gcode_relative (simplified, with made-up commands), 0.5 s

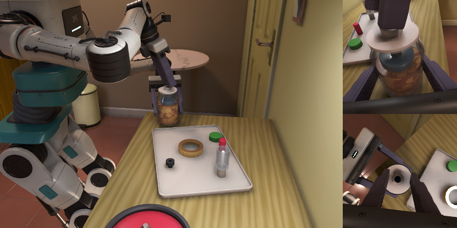R 459 -43 164, 34 18 -92, 46 -89 0, 44. L 456 -55 48, 8 -88 -47, -100 -9 0, 83. Camera 451 -967 481, 2 90 -44, 100 -2 -1

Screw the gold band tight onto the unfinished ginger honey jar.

T1 G91 G1 X28.5 Y-86.6 Z-1.5 A-5.3 B7.6 C12.2 S91.7
T2 G91 G1 X0.0 Y0.0 Z0.0 A0.0 B0.0 C0.0 S82.0
